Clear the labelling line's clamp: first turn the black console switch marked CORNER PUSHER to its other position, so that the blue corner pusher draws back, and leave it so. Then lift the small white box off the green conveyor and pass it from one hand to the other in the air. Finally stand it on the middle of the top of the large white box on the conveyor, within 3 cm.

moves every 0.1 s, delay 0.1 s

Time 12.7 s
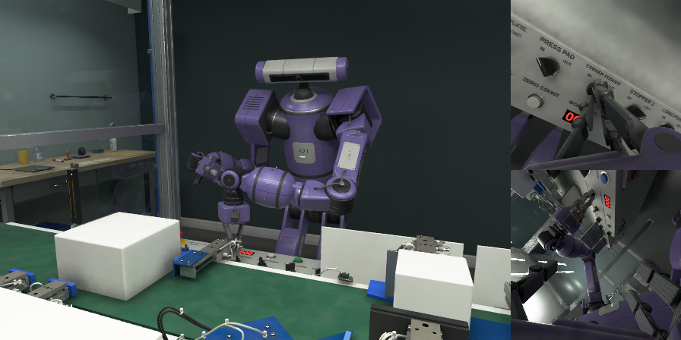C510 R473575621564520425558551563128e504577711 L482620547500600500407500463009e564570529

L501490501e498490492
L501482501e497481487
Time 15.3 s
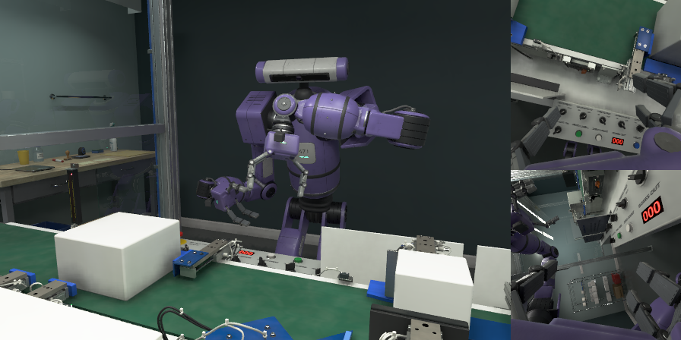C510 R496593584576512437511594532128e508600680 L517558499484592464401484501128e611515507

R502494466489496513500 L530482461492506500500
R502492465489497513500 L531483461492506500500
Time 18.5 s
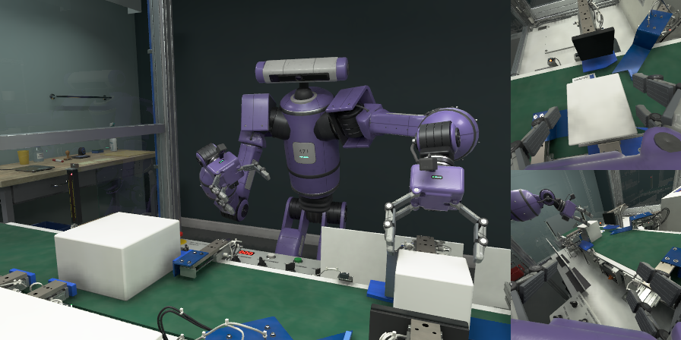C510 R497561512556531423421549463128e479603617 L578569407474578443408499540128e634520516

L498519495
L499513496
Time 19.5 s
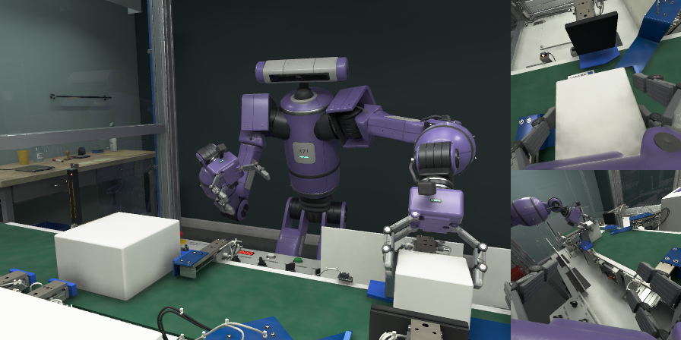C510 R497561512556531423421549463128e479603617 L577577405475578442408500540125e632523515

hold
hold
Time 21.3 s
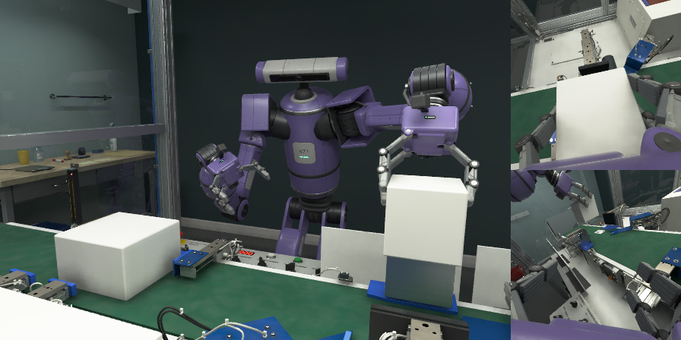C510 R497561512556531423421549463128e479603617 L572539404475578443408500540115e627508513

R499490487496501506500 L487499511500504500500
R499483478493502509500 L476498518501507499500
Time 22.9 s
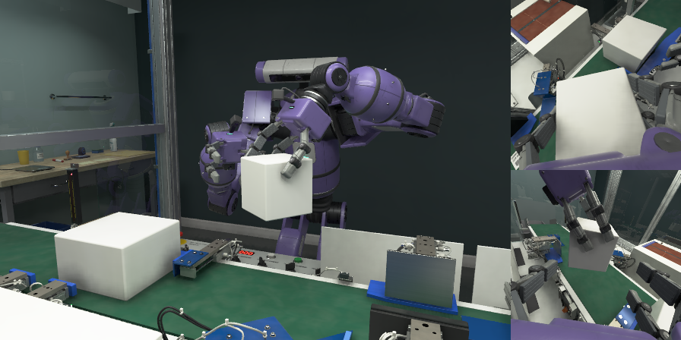C510 R494540485536529411407500463128e470589591 L505535455443578474458500591115e613510508

L484498512500505501500
L493499506500502501500
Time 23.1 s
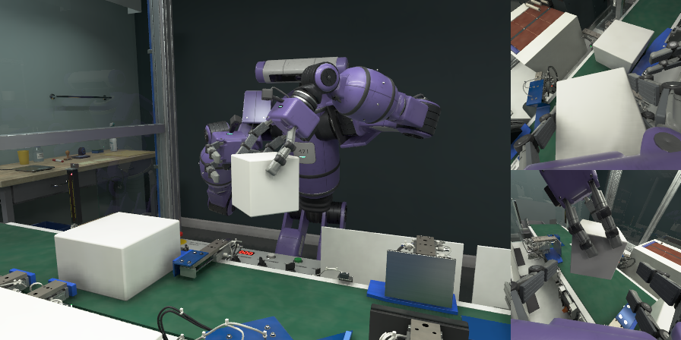C510 R494540485536529411407500463128e470589591 L501534458442578476462500592115e610511507

L498500502500501500500
hold
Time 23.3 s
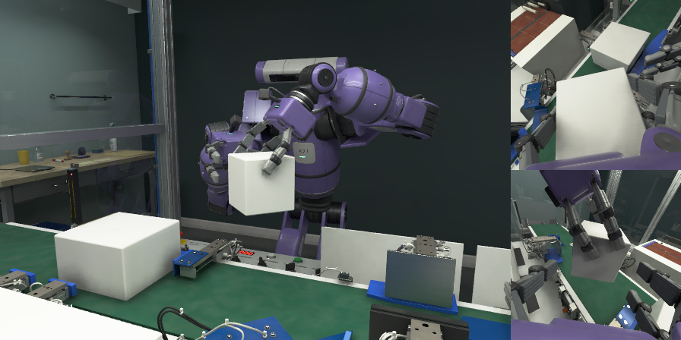C510 R494540485536529411407500463128e470589591 L501534458442578476463501593115e610511507

hold
R502501495
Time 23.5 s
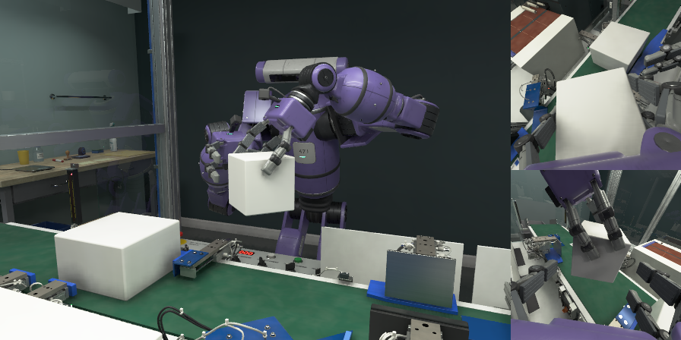C510 R494540485536529411407500463128e470589591 L501534458442578476463500593115e610511507

R505503489
R508506481
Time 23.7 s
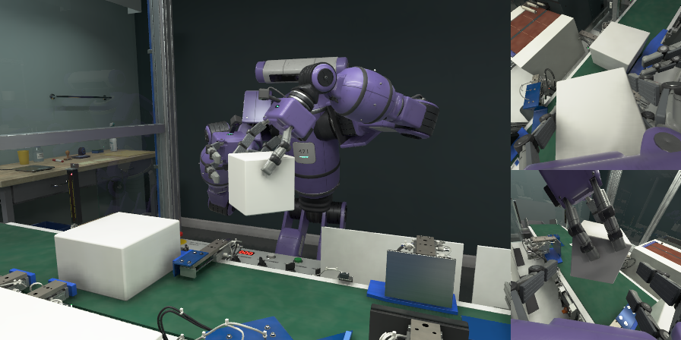C510 R495540482536529411407499463128e471588590 L501534458442578476463500593115e610511507

R509509474
R510509473e512496486
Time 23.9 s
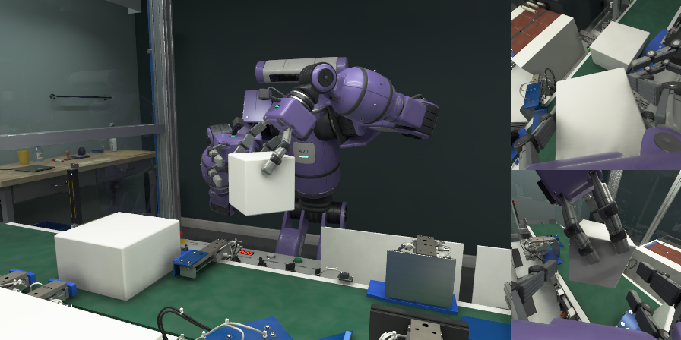C510 R497542478536529411407500462128e472588589 L501534458442578476463500593115e610511507

R510509475500501501500e512496487
R509508478e510496489
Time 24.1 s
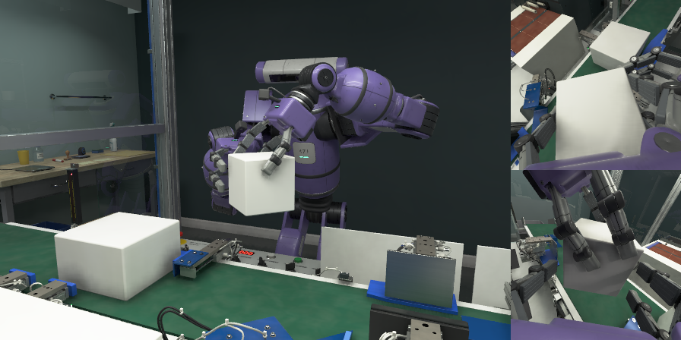C510 R499544472536529411407500462128e474587586 L501535458442578476463500593115e610511507

R508506481
R506505487
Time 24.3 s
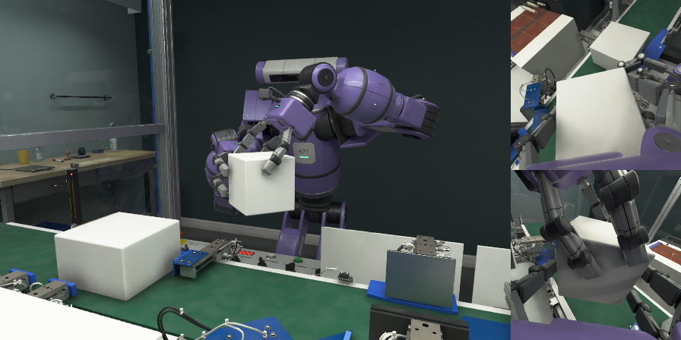C510 R501546466535529411407499463128e477586583 L501534458442578476463500593115e610511507

R503502492
hold
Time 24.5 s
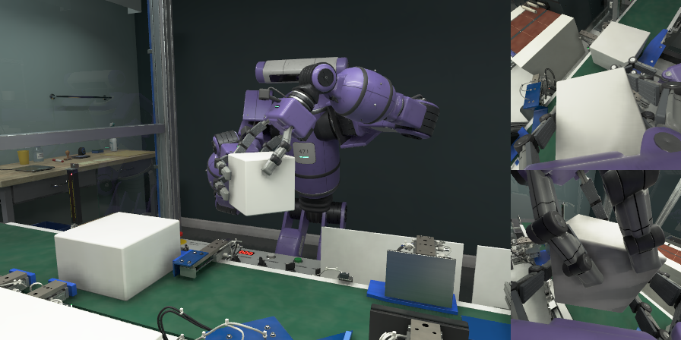C510 R502547464535529411407499463128e478585582 L501534458442578476463500593115e610511507

R500500499
R500500500500500500472
hold
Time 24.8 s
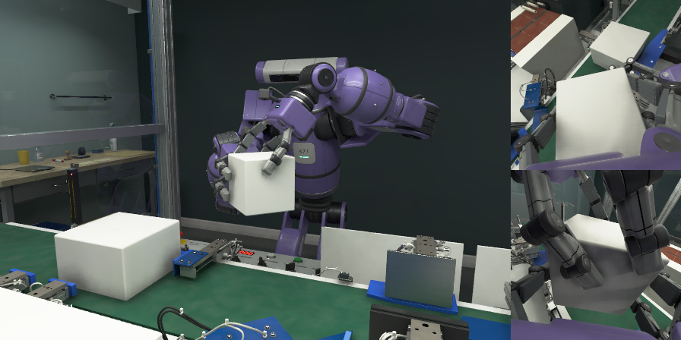C510 R502547464535529411407499463128e478585581 L501534458442578476463500593115e610511507

hold
hold
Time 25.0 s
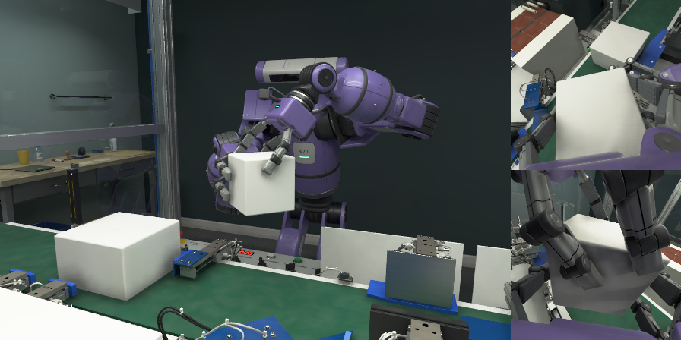C510 R502547464535529411407499463128e478585581 L501534458442578476463500593115e610511507

hold
L500499500
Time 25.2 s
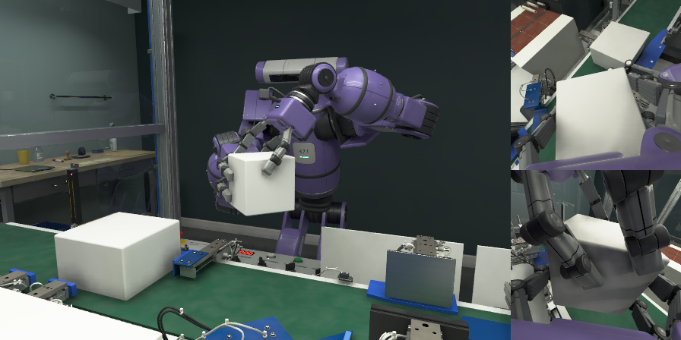C510 R502547464535529411407499463116e478585582 L501534458442578476463500593115e610511507

hold
hold
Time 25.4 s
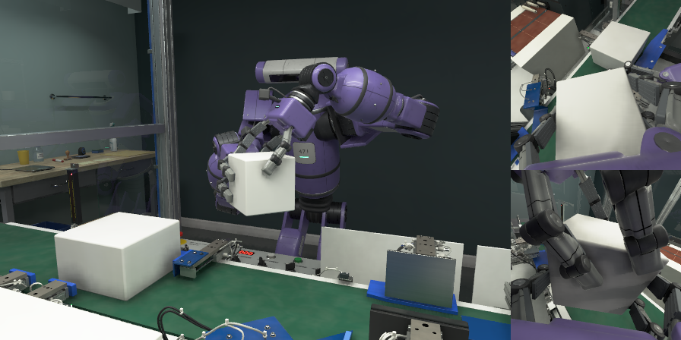C510 R502547464535529411407499463115e478585582 L501534458442578476463500593115e610511507

L500500500500500500513
hold
hold
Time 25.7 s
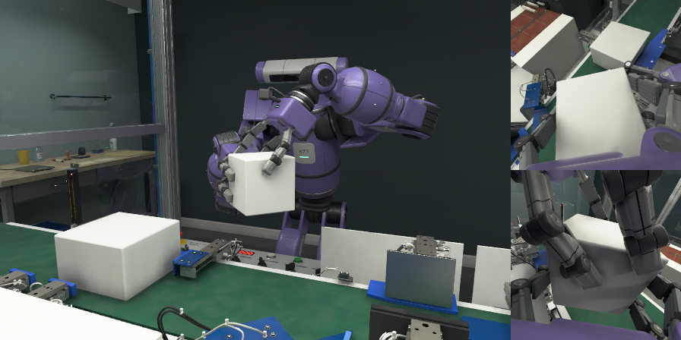C510 R502547464535529411407499463115e478585582 L501534458442578476463500593115e610511507

hold
hold
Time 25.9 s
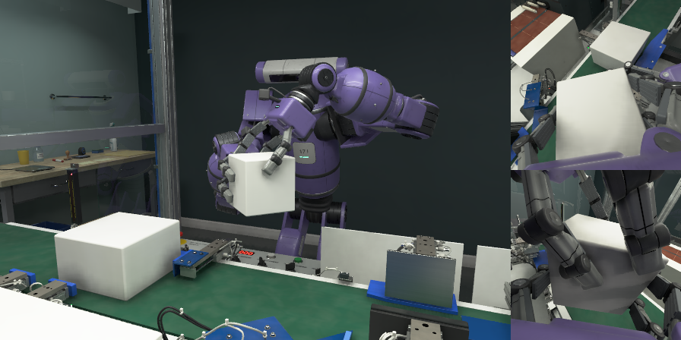C510 R502547464535530411407499463115e478585582 L501534458442578476463500593122e610511507

hold
L502496501
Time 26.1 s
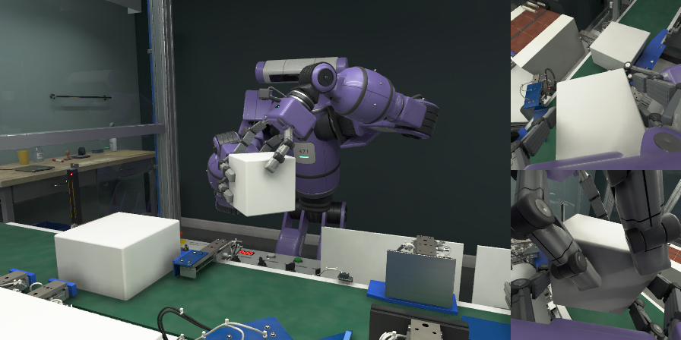C510 R502547464535529411407499463115e478585582 L501534458442578476463500593128e610511507

L506489502
L512477505
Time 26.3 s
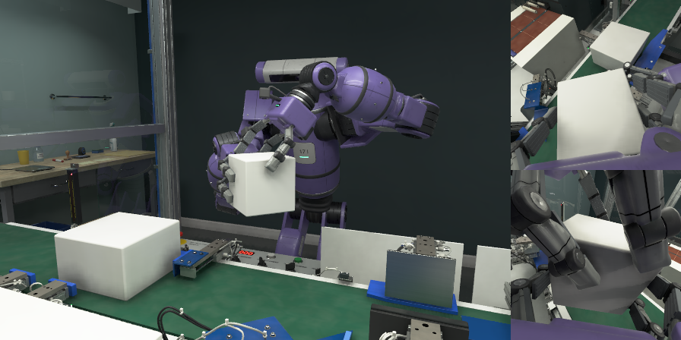C510 R502547464535529411407499463115e478585582 L502533458442578476463500593128e610511507

L517466508
R497499501 L524462508499499501500
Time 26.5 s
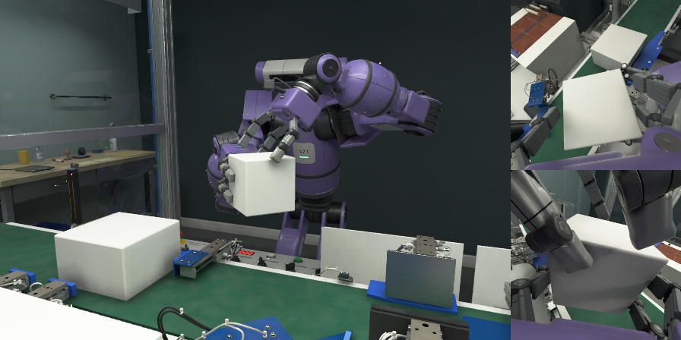C510 R502547464535529411407499463115e478585582 L506525460442578476462501593128e614507508

R491500501500502500500 L529467506498497503500
R480502501501504500500 L536479503497494506500e541491516
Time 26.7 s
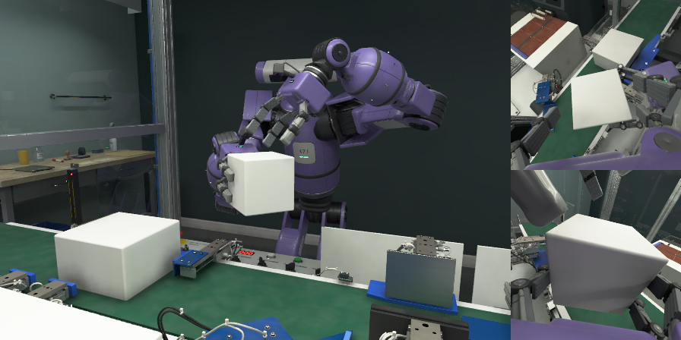C510 R500547464534529411407499464115e477585582 L512517461441576473460501592128e619504510

R468503501500505500500 L543492499496490509500
R458503502500507500500 L547499497495489511500
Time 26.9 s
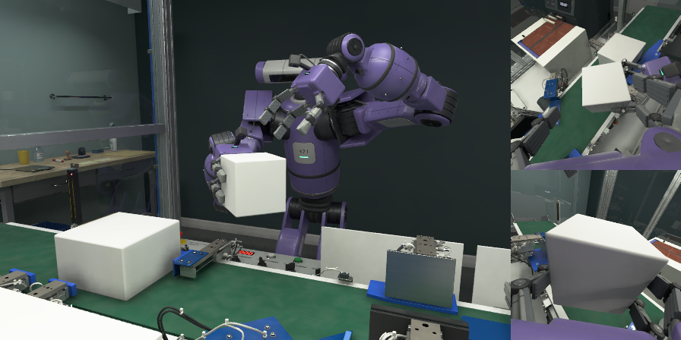C510 R493548464531530410405499468115e474585583 L522515461438571466453501588128e631502515

R453503502500508500500 L546502497494489511500
R450504502500509500500e488500508 L539503498495491510500
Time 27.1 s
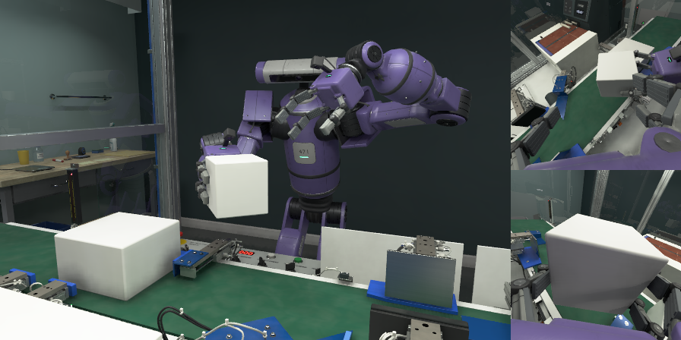C510 R483548465525530408404499473115e471585585 L532515460436563457445501584128e644502523

R450505503500509500500e490500508 L527502499496494507500
R450505502500509500500e488499507 L515501499498497504500
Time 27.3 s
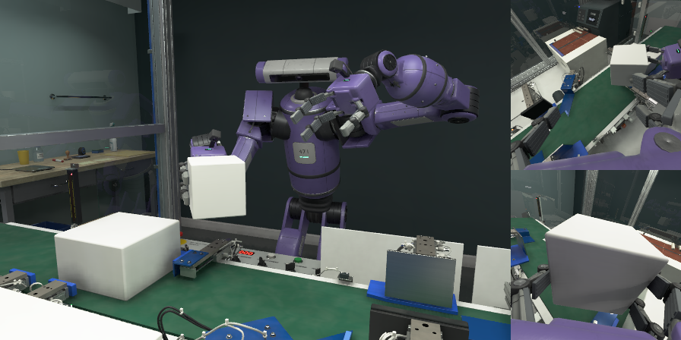C510 R472549465519530407402499480115e468585587 L539516460434558452441500581128e651500529

R450504502500509500500e487498506 L505501499
R450505502500509500500e487497506
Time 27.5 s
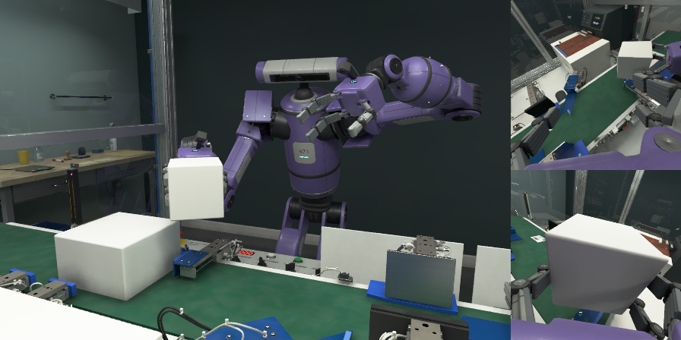C510 R461550466513530406401499486115e465585589 L540516460434557451441500580128e653500531

R450504502500509500500e488496506
R451504503500508500500e489496505
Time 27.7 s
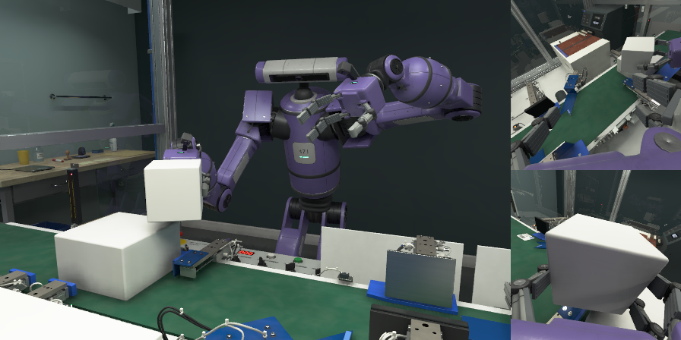C510 R452551466508530405400499491115e464584589 L540516460434557451441500581128e653500531

R451504503500509500500 L501500500
R452504503500509500500
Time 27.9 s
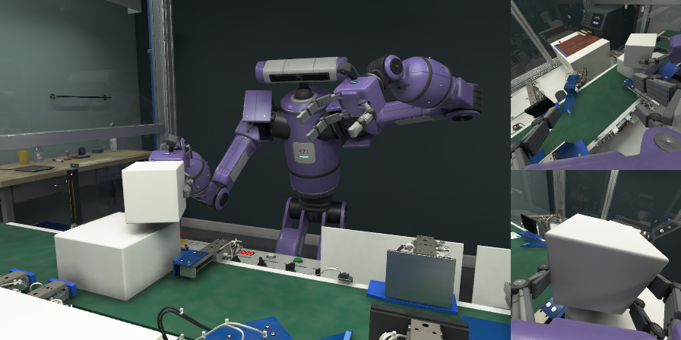C510 R438552467500531405400500499115e460583591 L540516460434557451441500581128e653500531

R455503502499508500500 L500500500500499500500
R464502502499506500500
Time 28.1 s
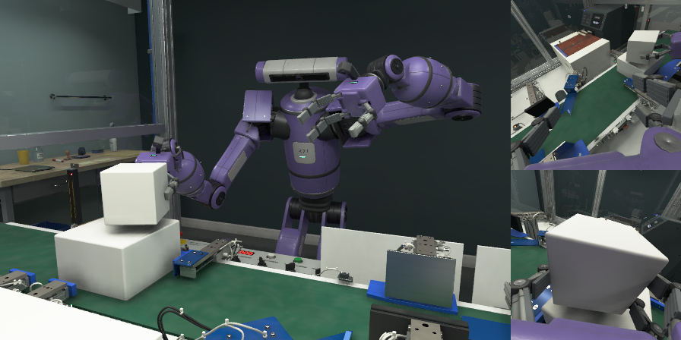C510 R428553467495530405400500505115e457581592 L540516460434557451440500580128e653500531

R477502501500505500500
R488500501
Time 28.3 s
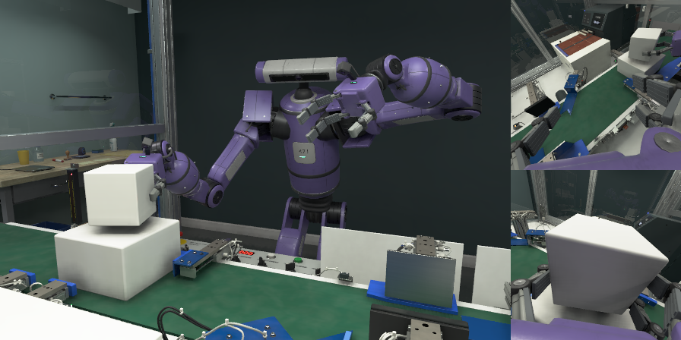C510 R422554468491530405400500509115e455581592 L540516460434557451440500580128e653500531

hold
R500499500
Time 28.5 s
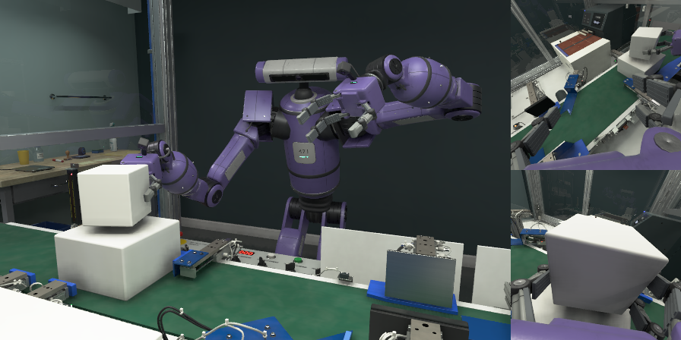C510 R421554468491530405400500510115e455580592 L540516460434557451440500580128e653500531

hold
hold
R500502500
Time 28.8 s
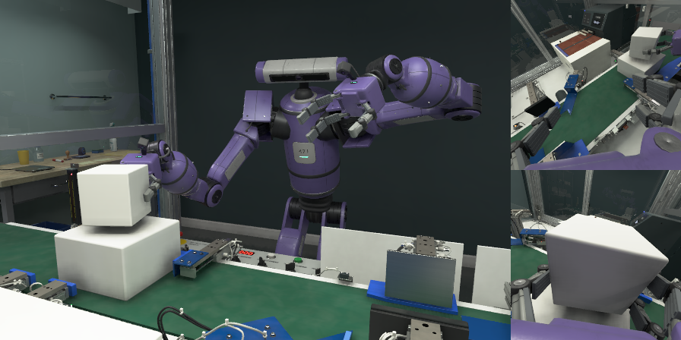C510 R421554468491530405400500510115e455580592 L540516460434557451440500580128e653500531

R500505500499500500500
R501509501
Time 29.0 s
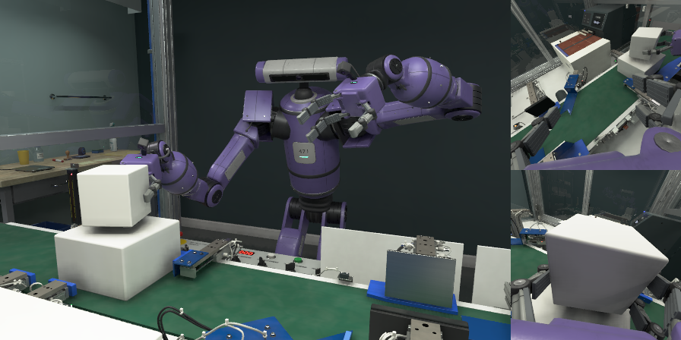C510 R421555468491530405400500510115e455581592 L540516460434557451440500580128e653500531

R501511501
R500510501
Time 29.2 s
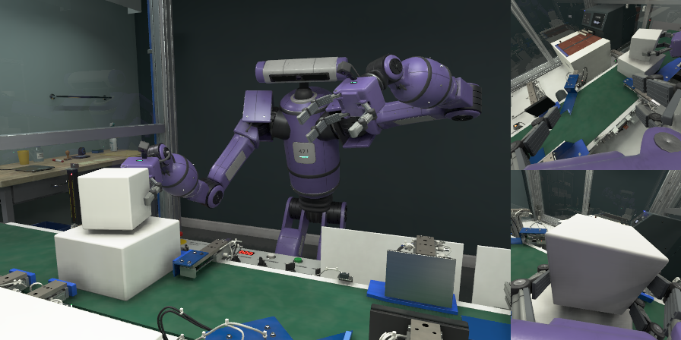C510 R421557468491530405400500510115e456581593 L540516460434557451440500580128e653500531

R500507500499501501513
hold
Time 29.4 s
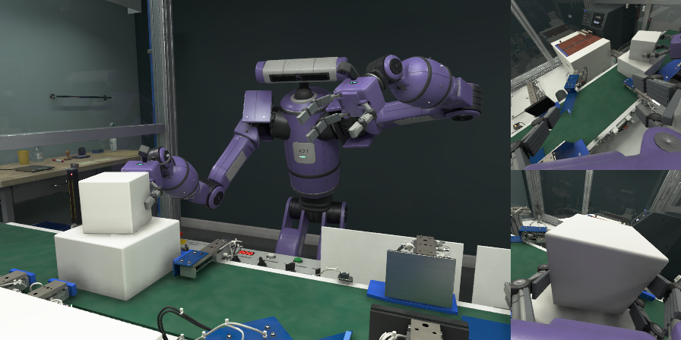C510 R421559468490529405401499510115e457583594 L540516460434557451440500580128e653500531

hold
hold
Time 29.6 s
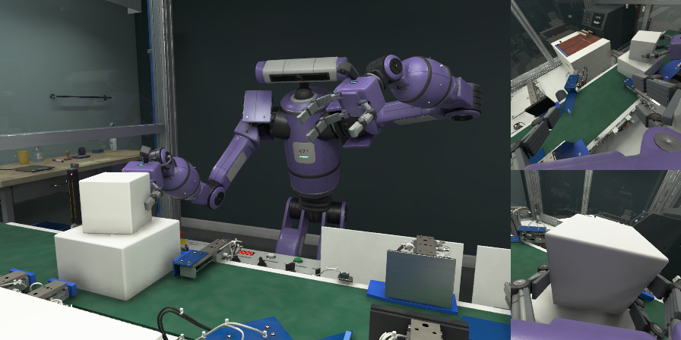C510 R421559468489529405401499511115e457583594 L540516460434557451440500580128e653500531

hold
hold
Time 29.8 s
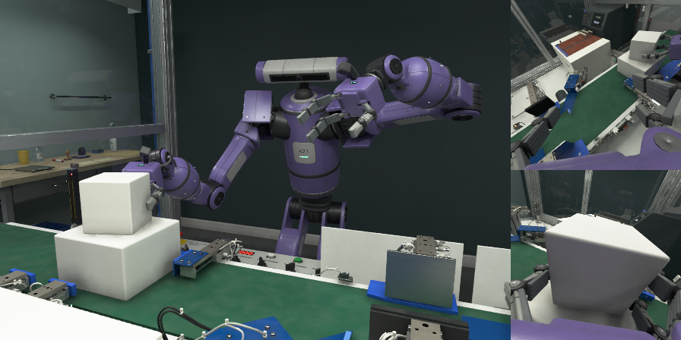C510 R421559468490529405401499511128e457583594 L540516460434557451440500580128e653500531

hold
hold
R500499505e502502501
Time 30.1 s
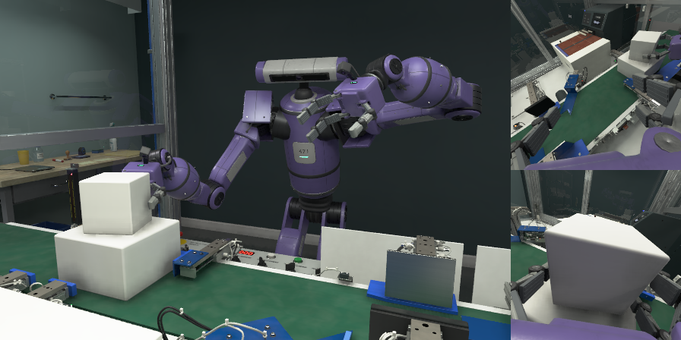C510 R421559468490529405401499511128e457583594 L540516460434557451440500580128e653500531

R500497510e501504505
R501494520e498506512
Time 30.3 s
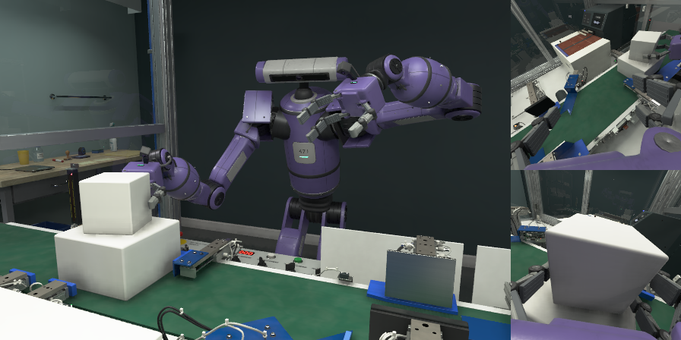C510 R421559469490529405401499511128e457584595 L540516460434557451440500580128e653500531

R502491529e497509518
R503488538e496510523
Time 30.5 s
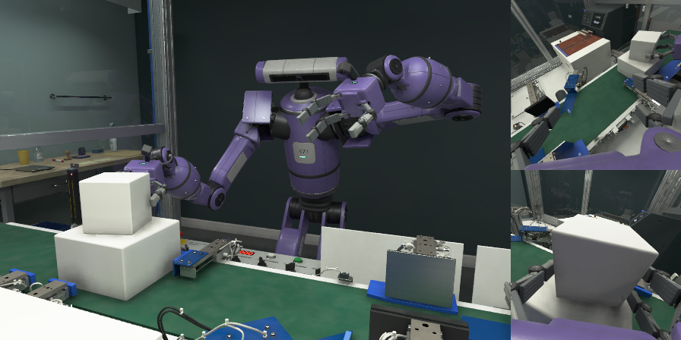C510 R421558473489529405401499511128e457585597 L540516460434557451440500580128e653500531

R504486544e494510527
R505485546e494508528
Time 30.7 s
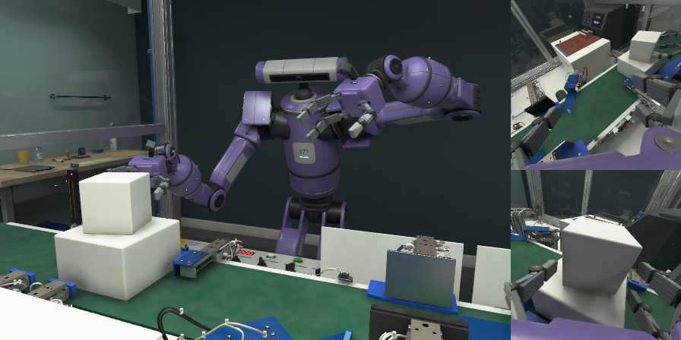C510 R422554484489529405401499511128e456589606 L540516460434557451440500580128e653500531

R504486543e494506527
R503489532e495503520
